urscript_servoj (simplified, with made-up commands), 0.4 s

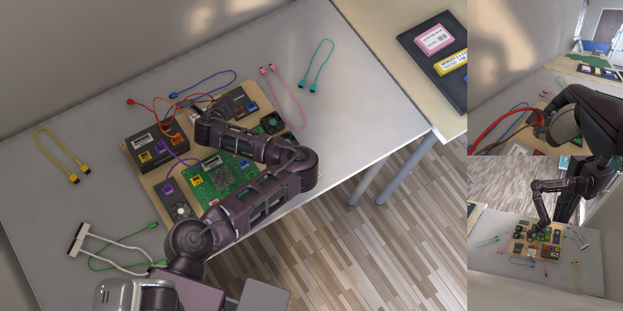R joints 103 129 -123 116 18 -73 145, 173 -629 167, 44 -36 -82, -57 -82 6, 5, tips 13 27 104, 13 52 105, 5 38 53, -9 36 47, -19 35 43. Torso joints 728. Base. Camera -74 105 1583, 9 -39 -92, -95 -31 3
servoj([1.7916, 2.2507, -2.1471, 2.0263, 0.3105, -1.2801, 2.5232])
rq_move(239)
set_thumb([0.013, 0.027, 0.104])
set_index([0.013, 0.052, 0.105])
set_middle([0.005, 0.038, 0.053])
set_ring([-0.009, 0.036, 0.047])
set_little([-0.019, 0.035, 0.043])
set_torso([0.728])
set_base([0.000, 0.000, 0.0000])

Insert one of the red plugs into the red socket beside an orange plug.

servoj([2.0471, 2.2361, -2.5308, 1.8257, 0.1340, -1.2139, 2.7644])
rq_move(255)
set_thumb([0.014, 0.038, 0.101])
set_index([0.014, 0.041, 0.101])
set_middle([0.005, 0.038, 0.054])
set_ring([-0.009, 0.035, 0.048])
set_little([-0.018, 0.035, 0.043])
set_base([0.000, 0.000, 0.0001])
